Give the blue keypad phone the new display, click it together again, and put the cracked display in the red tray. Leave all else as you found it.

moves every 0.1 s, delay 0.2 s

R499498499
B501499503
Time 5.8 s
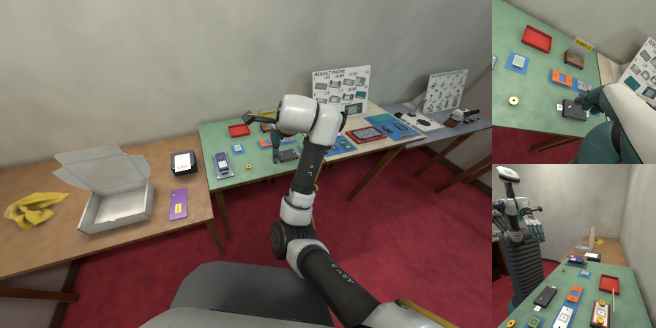C548 R526595357500600500510500599096t515488623i521606624m504606625r487607622l472604602e530611287

B503496511
B506492522
B510488533
B513485542
B516482552
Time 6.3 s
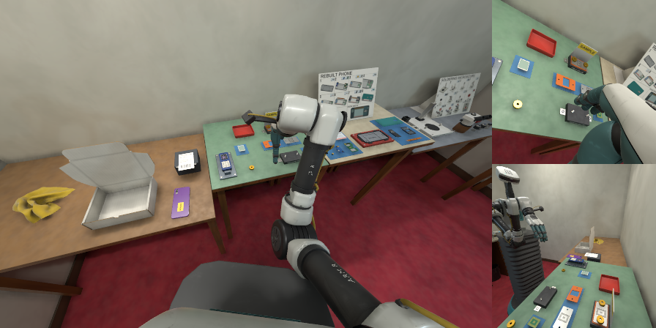C548 R526595358500600500510500599096t515488623i521606624m504606625r487607622l472604602e531611287

B518479560
B521477568
B522476572
B524474576
B524473578
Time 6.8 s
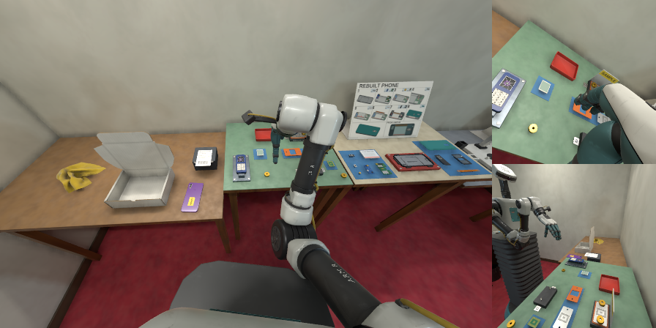C548 R526595358500600500510500599096t515488623i521606624m504606625r487607622l472604602e530611286

B525473579
B524474577
B524475576
B522476572
B521477567
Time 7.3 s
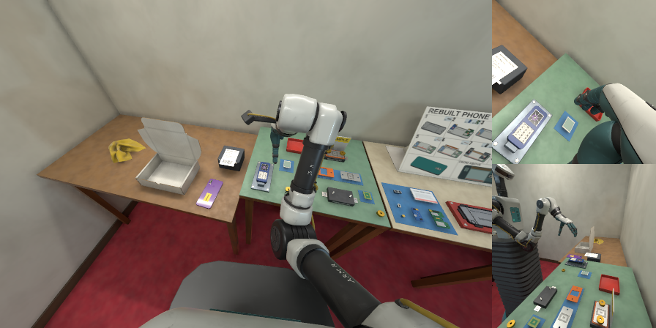C548 R526595358500600500510500599096t515488623i521606624m504606625r487607622l472604602e529610286

B518479560
B515483550
B512485542
B509489532
B506492522
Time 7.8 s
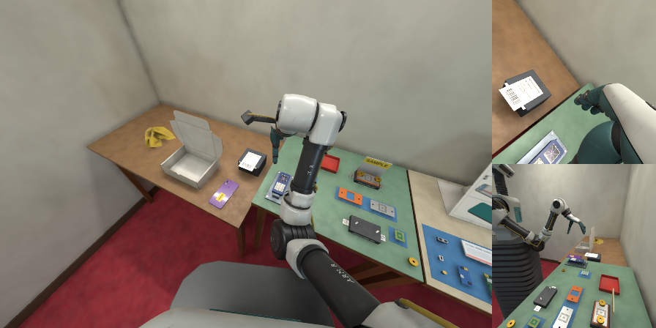C548 R525595357500600500510500599096t515488623i521606624m504606625r487607622l472604602e529610287

B503496510
hold
hold
hold
hold
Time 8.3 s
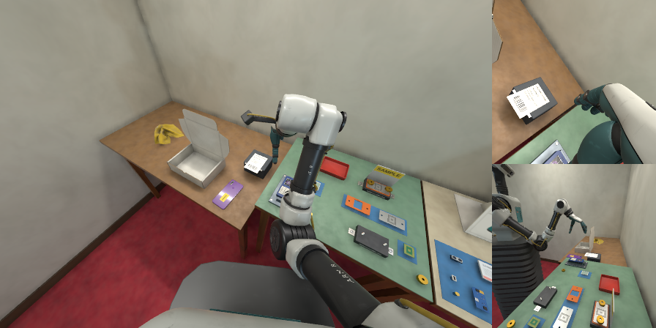C548 R526595357500600500510500599096t515488623i521606624m504606625r487607622l472604602e529610287

hold
hold
Ri499500500m500490500r500497501
Ri497500500m500466493r500476499l501488505
Ri495500500m501445471r501442481l505457504
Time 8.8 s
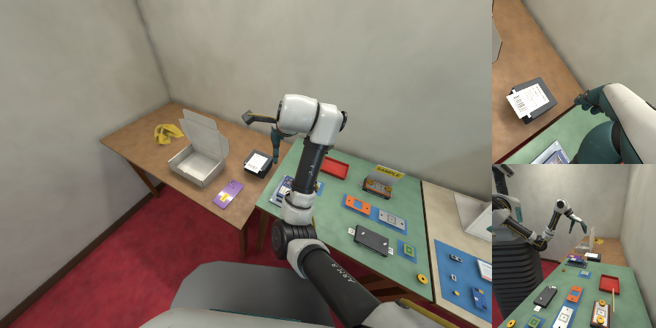C548 R526595357500600500510500599096t515488623i521606624m504606625r487607622l472604602e530611287

Ri495500500m502451457r502440455l507437480
Rm502473462r502462451l505450456
Rm501492480r501489468l503478458
Rm501498492
Rm500500495r501500497l500502493
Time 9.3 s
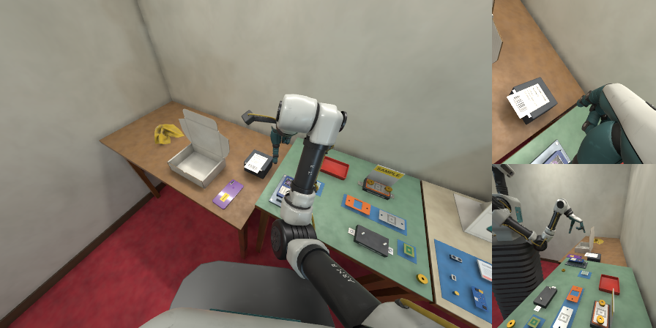C548 R526595357500600500510500599072t515488623i515605624m506544582r489540576l478537575e530610287

Rm500500496r501500498l500501496
Rr501500498
Rr500501496
hold
hold
hold
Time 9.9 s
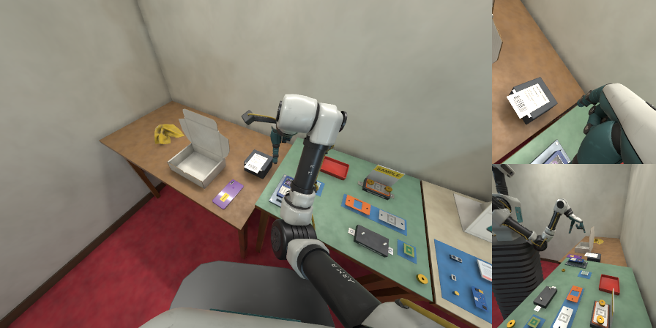C548 R526595357500600500510500599072t515488623i515605624m506543575r490539568l479539560e530610287

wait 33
R500498500500500499500t500501501i500498501
R507499506499502496500t500512501i500483499
R517499513498503491500
R527498520497505486500t500513501i500487495
R536496524496506482500i500494492
R543495525495508479500t500504498i500495493
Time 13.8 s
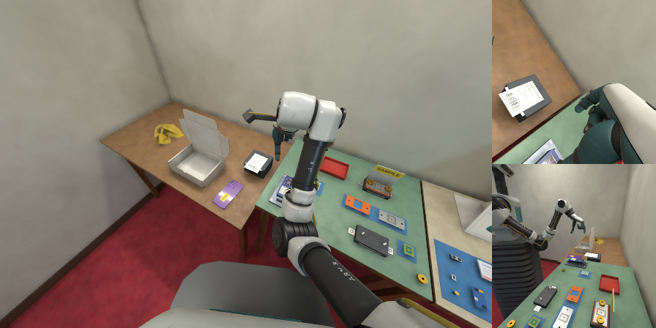C548 R530595360506600498513501599056t515496625i515590624m506543575r490540566l479539560e531609289

R547493523493508477500t500506493i500496493
R547491519492508477500t500506492
R546490514491508478500
R545489508490509478500t500503493
R543489504488509478500t500505500i501495499m500500499r500500499l500500499
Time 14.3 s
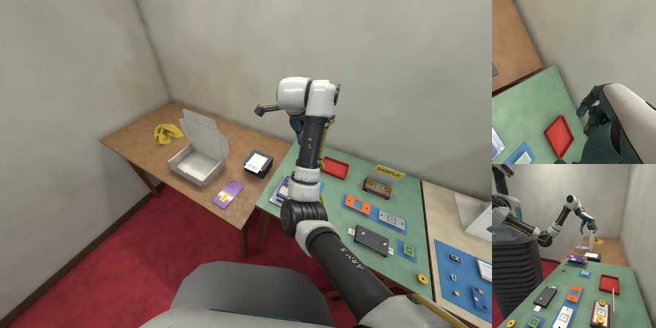C548 R556592372543588482528506596038t515509618i515582613m506543575r490540566l479539560e538598299

R539489500487508479500t500500499i500501500m500500499r499500500
R535490497487508480500t500500497i500501500m500501500r499500500
R532490494486508481500m500500501r500500501
R529491491485509482500l501500500
R526490489484509482500
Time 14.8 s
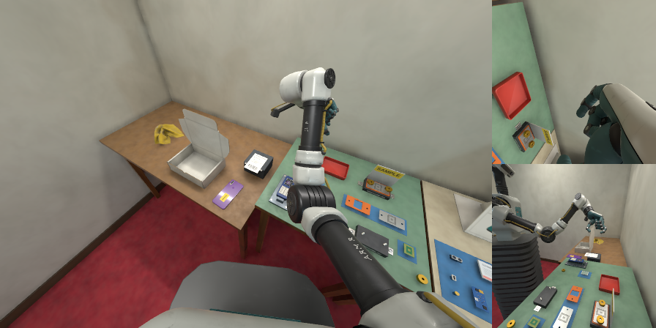C548 R577587373564564458545513589036t515512615i515581613m506544574r490540566l478539559e540593303

R523491487484509482500
R519490486484509483500
R516491485484509483500
R513491485484509483500
R511491484483509483500
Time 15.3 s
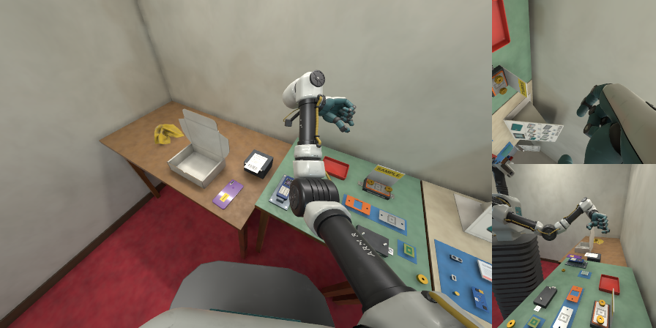C548 R591581365569523431565520573036t515512612i515581613m506543575r490540567l479539559e541589305

R507490484484509483500
R505490484484510483500
R502491485484510483500
R500490486485509483500
R498490486485509483500
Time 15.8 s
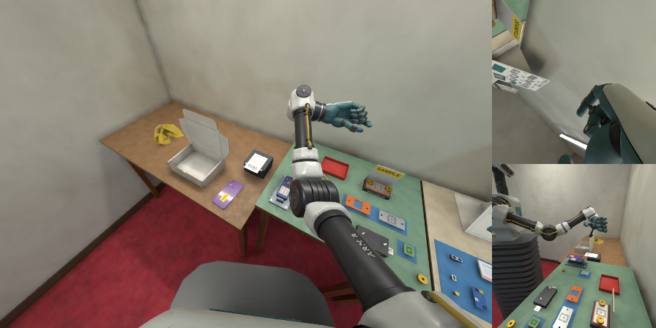C548 R596575358559485420581518556036t515512612i515581613m506543575r490540567l479539559e542590305

R496490486485510482500
R494491487485510481500
R493490488486509481500
R492491489487509481500
R491491490487509481500
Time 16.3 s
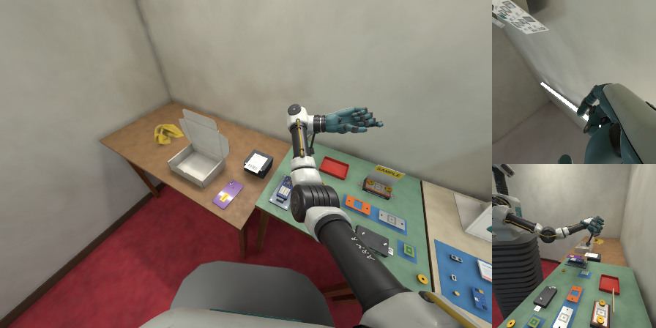C548 R594570351533447422593503537036t515512612i515581613m506543575r490540567l479539559e543593303

R490492490488509480500
R489492491488509479500
R489492492488510479500
R489492492489510479500
R488494493490510479500
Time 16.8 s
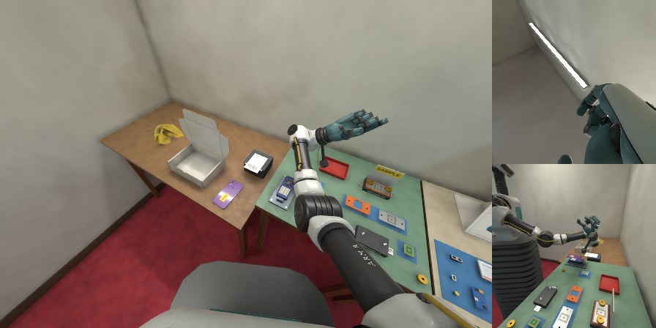C548 R588565347499425434594477524036t515512612i515581613m506543575r490540567l479539559e546600298

R488495493490510478500
R488495493491510478500
R488495493492510478500
R488496494493510478500
R488497495493510479500
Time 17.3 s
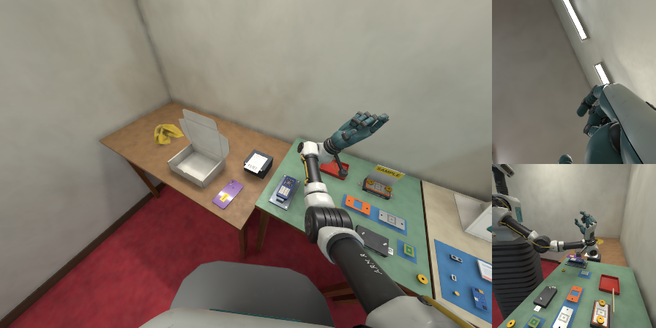C548 R580562345454423455581443515036t515512612i515581613m506543575r490540567l479539559e555607291

R488498495493510479500
R488498495494511478500
R488499495495511477500
R489500496496511477500
R488502496496511477500
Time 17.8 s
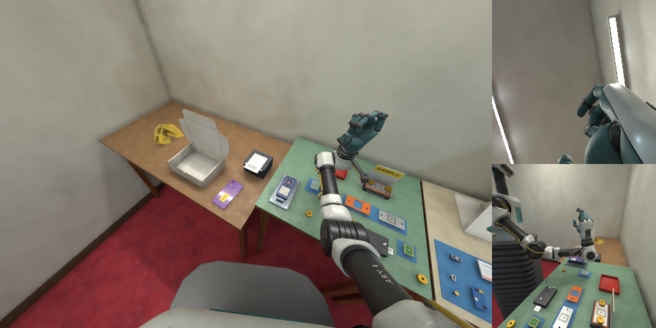C548 R573563343421444475555417511036t515512612i515581613m506543575r490540567l479539559e566611284

R488503496497511477500
R488504496498511478500
R488505497499510478500
R487507498499510477500
R487508498499510477500
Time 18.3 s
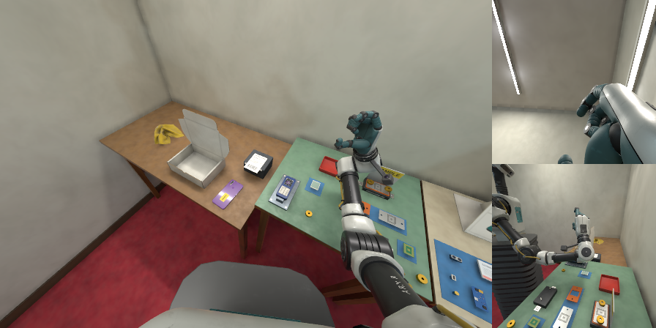C548 R567566343402480495520402508036t515512612i515581613m506543575r490540567l479539559e577612277

R488510498500510477500
R488512499501510477500
R488513499502509477500
R487515499502509476500
R488517500503509476500
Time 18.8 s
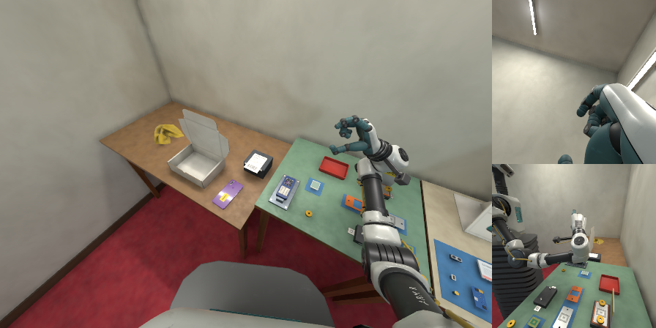C548 R561573343402517511484402509036t515512612i515581613m506543575r490540567l479539559e584612271

R489519500503508477500
R488521500503508477500
R488522500504508476500
R488525501504508476500
R488527502504507476500
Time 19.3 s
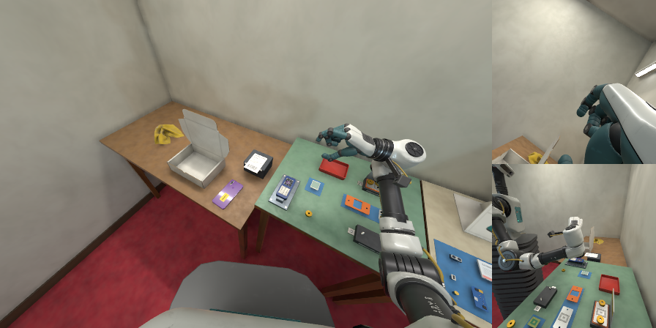C548 R556585345421555527446416511036t515512612i515581613m506543575r490540567l479539559e591611265

R488530502504507476500
R487531503505507477500
R487533503505508477500
R486534504505508477500
R485535504505509477500
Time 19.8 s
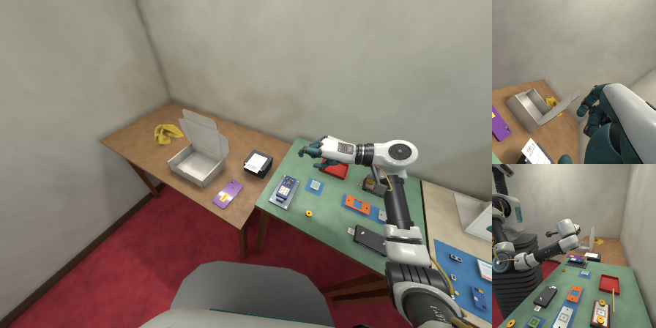C548 R551604347459581541415449516036t515512612i515581613m506543575r490540567l479539559e591614259

R485535505505511478500
R484535506505513479500
R484533506505514480500
R487527505505515483500
R491520503504514486500
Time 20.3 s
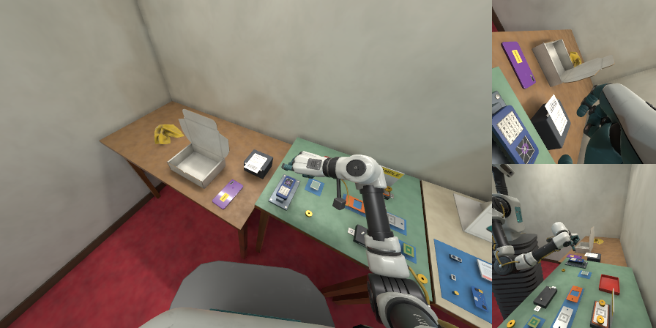C548 R545623351502585552406484531036t515512612i515581613m506543575r490540567l479539559e578623254

R495512501503512490500
R497507500502510493500
R498503500501506496500
hold
hold
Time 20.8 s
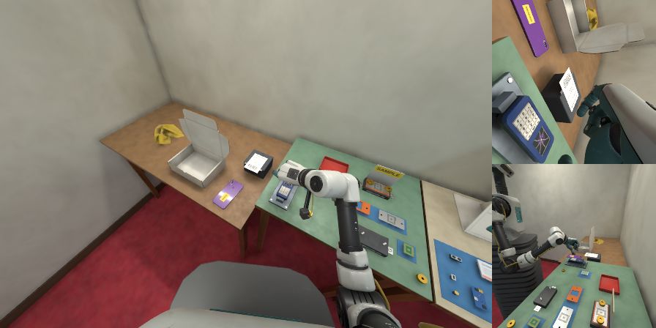C548 R543631352529580553413499549036t515512612i515581613m506543575r490540567l479539559e566628251

hold
hold
R498498500
hold
R498498500
hold
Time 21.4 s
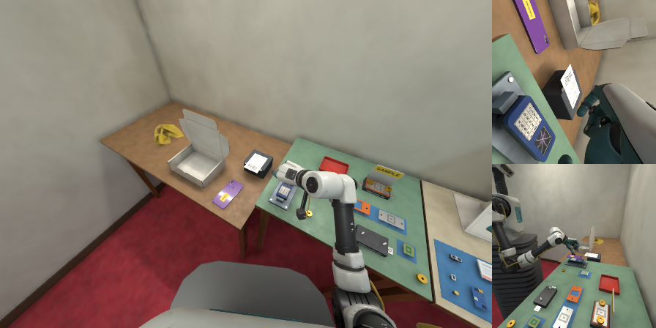C548 R543631352531579553414500551036t515512612i515581613m506543575r490540567l479539559e564629250

hold
hold
R503509504498501501500
R507520508495501503500
R510530510492502505500
R510534510492502505500
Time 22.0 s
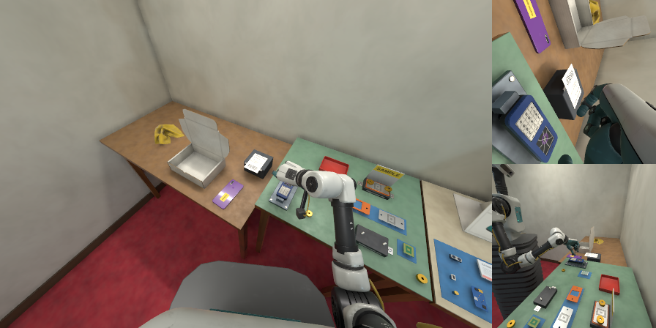C548 R544634353530581551414500551036t515512612i515581613m506543575r490540567l479539559e564629251

R506528506495502503500
R501517502
R498508499
hold
R499499499
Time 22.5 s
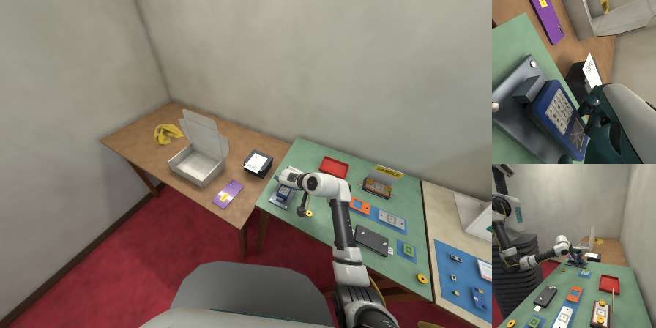C548 R547648356527586542416500554036t515512612i515581613m506543575r490540567l479539559e565628252

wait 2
Rt501505495i501495495
hold
R499498500t500504496
Rt500504498i499502500
Rt500505499i499502501
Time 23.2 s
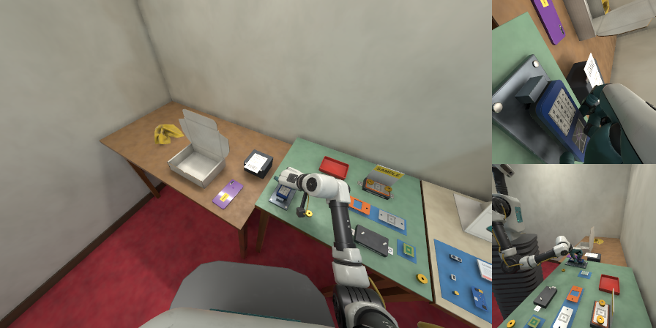C548 R547648356527586543416500554030t516516608i516578609m506543575r490540567l479539559e565628252

Rt500504499i500496499m500500499r500500499
Rt501511498i502487496m500500497r500500497l500501498
Rt501518496i503481493l500500497
R499497499t501519495i503481493m500500497r500500497
R499496499t502521493i504480492m500500497r500500497l501500498
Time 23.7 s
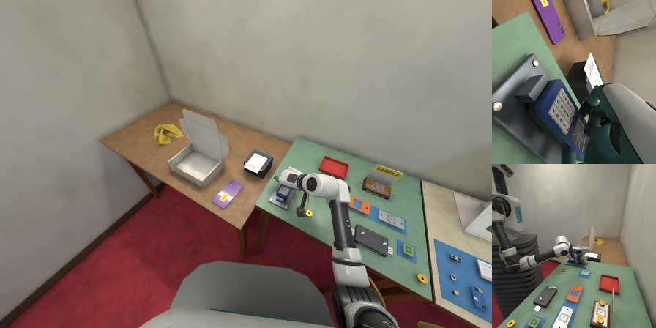C548 R547648356527586543416500554026t516519607i516576608m506543572r490540564l479539558e565628252

R499495499m500500497r500500497l501501498
R499494499m500500497r500500497l501501498
R498493499m500500497r500500497l500500498
R498492499
R498491499m500500497r500501497l500500498
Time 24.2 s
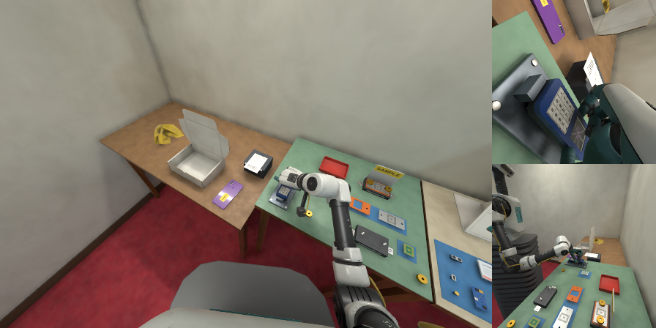C548 R548648356527587542416500554025t518520607i517577609m506544568r490540561l479540555e565628252

R498491499
R498495498m500500497l500501498
R499497499
R499496500m500501498r499501499l500501499
R500496500
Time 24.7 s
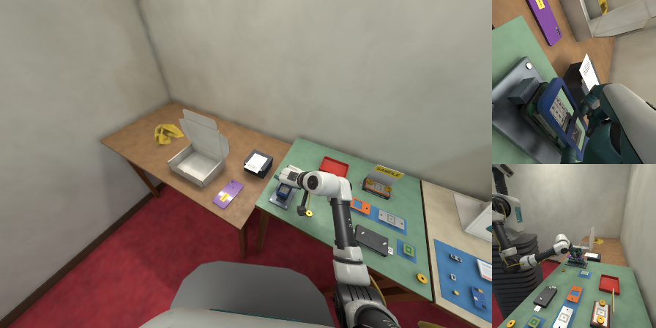C548 R547645356527586543416500553025t517520606i518577608m506544564r490541557l479540552e566628253

R500494499
R499492499r500502499l500501500
R499489499
R499488499
R499491499
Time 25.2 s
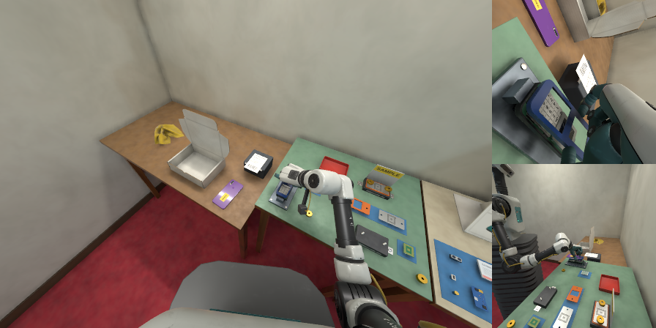C548 R547643356527586543416500554025t517520606i518577608m506545563r490543556l478542551e566628253

hold
hold
hold
R509499493499500500500t501516495i501483493
R521499485t501514496i501485494
R533499477499500501500t501512497i501487496
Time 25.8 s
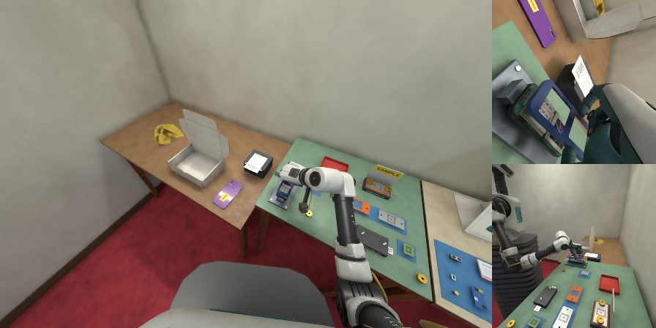C548 R547640356527586543416500554025t517520606i518577608m506545563r490543556l478542551e567627254

R540498473498500501500t501511497i502488496
R543498471498500501500t500510498i501489497
R543498470498500501500t500510498i501490497
R542499471498500501500t500509498
R540502473498500501500i501491497
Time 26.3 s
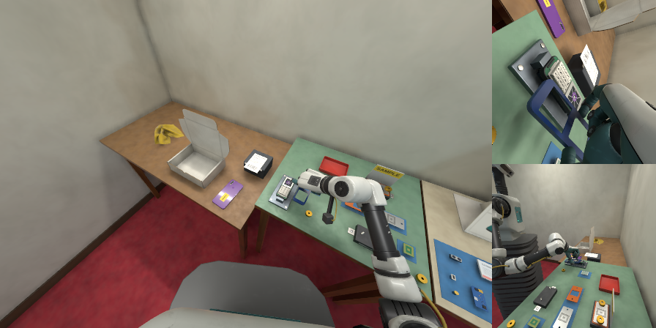C548 R564640345526588540416500553026t517520606i516577608m506545563r490543556l478542551e589620243

R533512477498500501500
R525523483
R514528490499500500500t500509498
R506528496
R500522499
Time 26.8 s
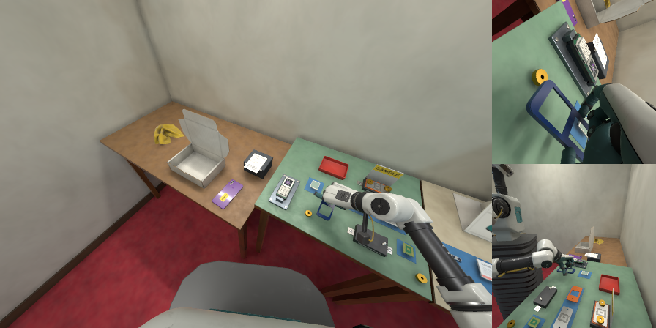C548 R583645332523590538415500553026t517519606i516577608m506545563r490543556l478542551e608603228

R499514500
R499506500
hold
hold
Rt500504499i500496499
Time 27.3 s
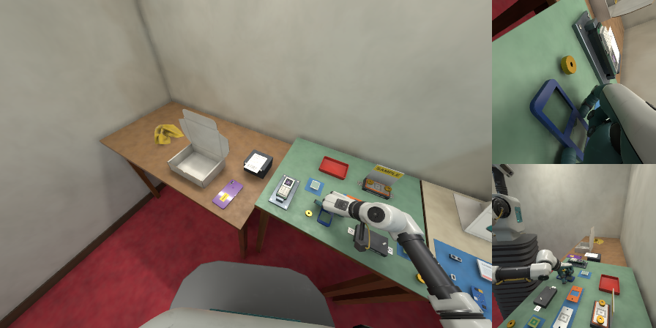C548 R585656331524590537415500553026t517519606i516577608m506545563r490543556l478542551e604608226

Rt500499500i500499500
Rt499498500i500502500
Rt499496502i499503503
hold
Rt500498502i499502503
R499500500i499503502
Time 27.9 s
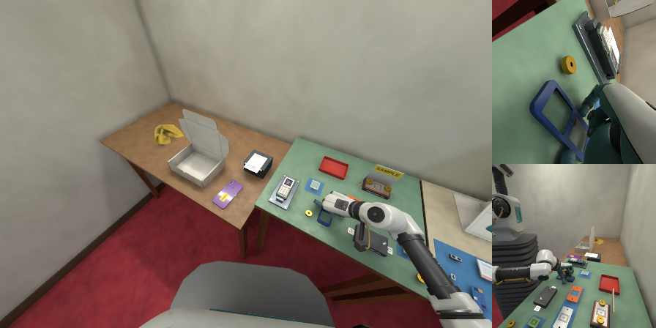C548 R585655331523590537415500553031t516515608i516579609m506545563r490543556l478542551e604607226

hold
R499494501i499503502
R498481501i499504502
R493468505499500500500t500499500i500501500m500499502r500499502l500499501
R486463510497500501500i500499499m500499506r500497503l501498503
R477469518495500503500t499499500m500498507r500497505l501498506
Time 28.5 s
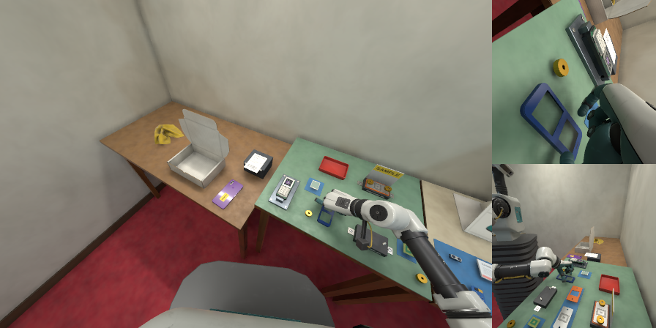C548 R585651331523590537415500553034t516515609i515582612m506545563r490543556l478542551e606606226

R467483525494500504500i500499499m500499507r500499506l500499504
R459492530493500504500i500499499m500500505l500500502
R456497532492500504500m500501504r500500502l500500502
R455498534492500505500r500500502
R454499533493500505500r500500502
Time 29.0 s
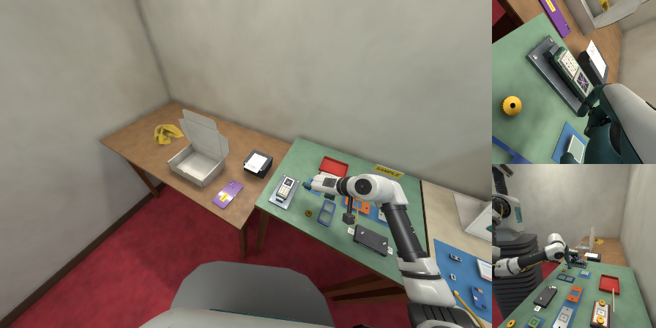C548 R567641344517595526415501553033t515514609i515580610m506543573r490541563l478540557e591617248

R459500529495500504500r500500502l501500501
R466502523496500502500l501500501
R479503515498500501500r500500501
R489501506l500499501
hold
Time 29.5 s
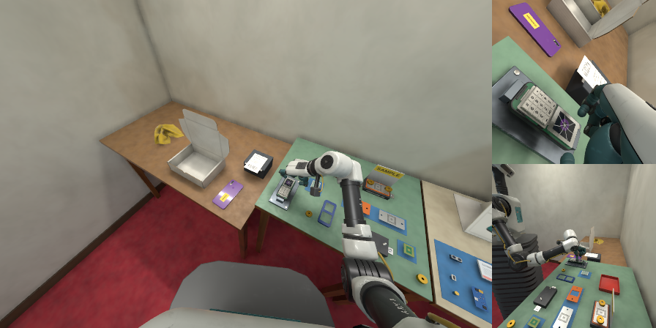C548 R549642357512598517415501553033t515514609i515580610m506543574r490540566l479540559e570621267

hold
hold
hold
hold
R500506499497501502500t500502500i500498500
R500512500494501504500t501505499i501495499m500500499r500500498l501501499
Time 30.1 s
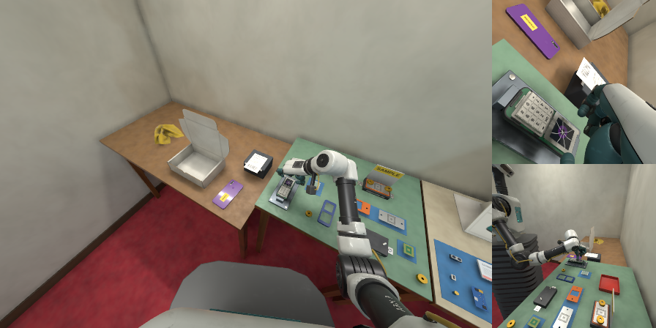C548 R548642358511598518415500553033t515514609i515580610m506543574r490540566l478539560e570621267

R500512500t500502500i500498500m500500501r500499500l501500500
R499508500498500501500t500504499i500497499m500500499r500500499l500500499
Rt501506498i501495498m500500497r500500497l500500497
Rt501507498i501493498l501500497
R499498499m500500497r500500497l501501497
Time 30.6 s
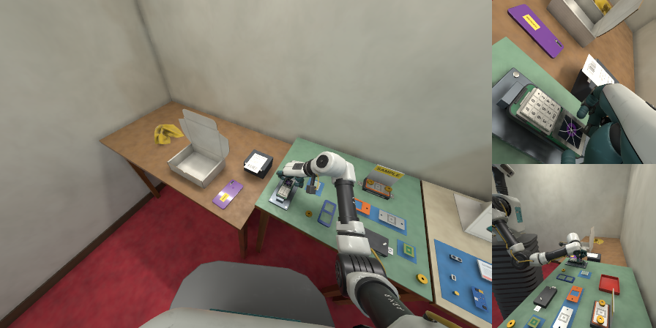C548 R548648358507599512416500554028t515517608i516577610m506543574r490540565l479539559e569621268

Rt500495500i500503499m500500503r500500502l500500502
Rt500493499i500504498r500500502
Rt499493500i500505498l500500504
Rt500498500i500502500r500500502l500500502
R499498499i500500501
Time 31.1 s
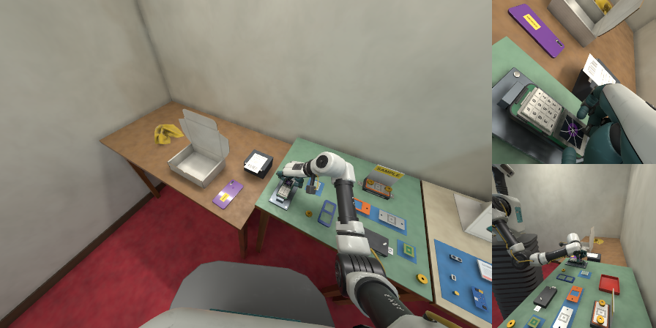C548 R548648358508599511416500554027t516518607i516576608m506543573r490540564l479539558e570621268

hold
Ri500499500
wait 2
Rt500505500i500495500
hold
Ri501495500
Rt501503499i501495500
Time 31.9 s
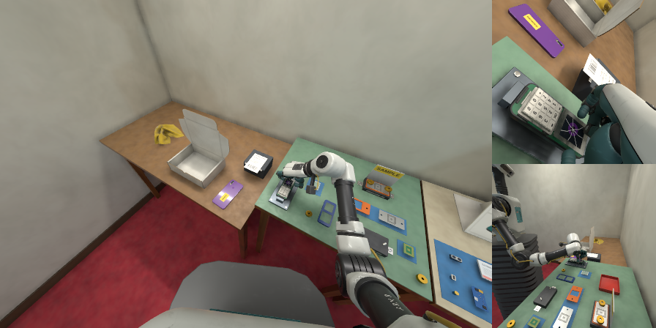C548 R548648358508599511416500554026t516518607i516575608m506544574r490540566l478539560e570621268

Ri500501500
R500499498t501502500i500501500
R500499498t500499500i500497499
Rt500501500i501494499m500500498r500500499l500500498
Rr500501498
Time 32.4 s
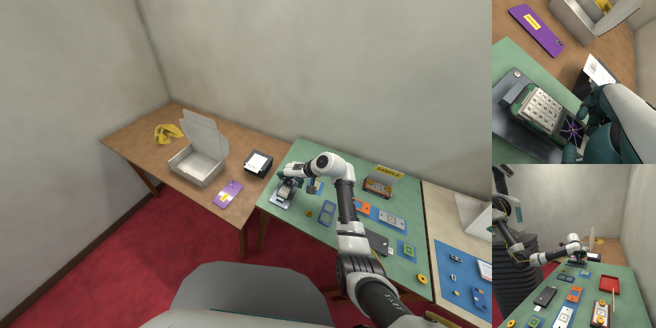C548 R548648357508599511416500554021t517522606i517574608m506544574r490540566l478539560e570621267

R500498499t500502499i501494498m500500497l501500498
R500497499t500503499i501494498r500501498l501500498
R500496499i501493498m500500498r500500498
R500495499t500504499i501492498m500500498r500500498l500501498
R500494499t500505498i501491497m500500498r500500498
R500494499t500506498i501490496
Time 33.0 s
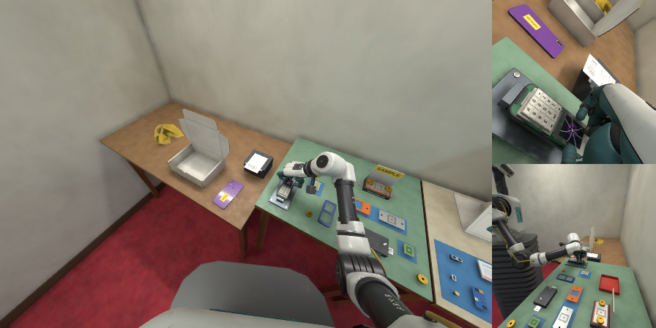C548 R548647357507599511416500554021t517522606i517572608m506544570r490541563l479539557e570621267

R500493499t500507498m500500499l500500499
R500492499i501489496m500500499r500501499
R500491499t500508497i502488495m500500498l500500499
R500490499r499501498
R499493499t500511496i502487495
R499493500
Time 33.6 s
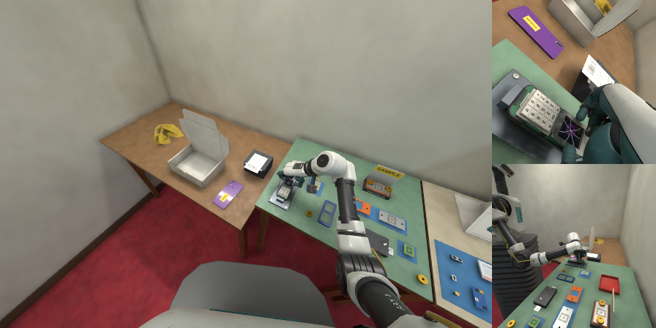C548 R548646357508599511416500554021t517522607i517572608m506544568r490542561l479540555e570621268

R498491500t501513496i502486495m500501499r500500499l500501499
R499490500
R499492499t501514495i503485494m500500499r500500499
hold
Rt501516494i503484493m500500499r500501499l501500499
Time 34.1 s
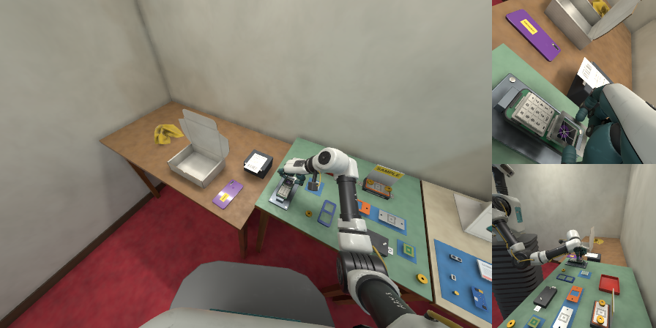C548 R548642357508599511416500554022t517521607i517571609m506544566r490542559l478541553e570620269

hold
hold
R505498507501500500500m500500498r500500498l500500499
R512496516t501514495i502486493l500501499
R521496525502500499500t501512496i502487495m500501498
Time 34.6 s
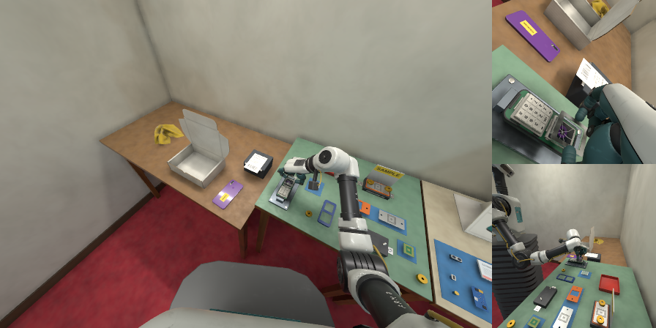C548 R549642358507599511416500554021t517521607i517571609m506544565r490543558l479541552e571620269

R524498530503500498500t501511496i502488495r500501499
R523502529504500498500l500500499
R519507523503500498500t500510496i501489495
R514515516503500498500i501490496
R509521511t500509497
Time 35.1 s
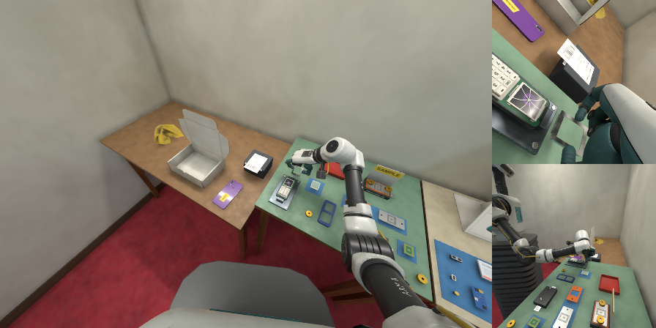C548 R560642371509598516416499554022t517521607i518571609m506545563r490543556l478542551e574613278

R505522506
R502520503501500499500
R499515500
R498511499
hold
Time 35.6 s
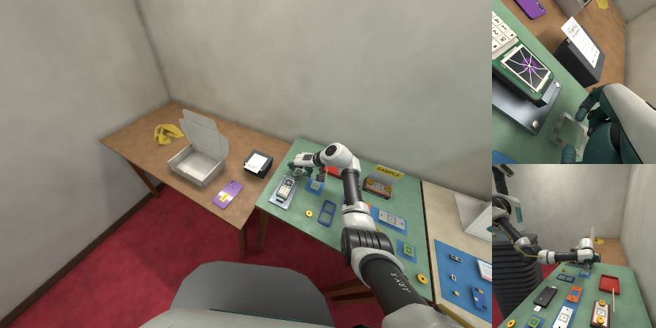C548 R564653376511598518416500554022t517521607i517571609m506545563r490543556l478542551e574611280

R499500499
hold
R499499499
hold
Rt500504498i500495498
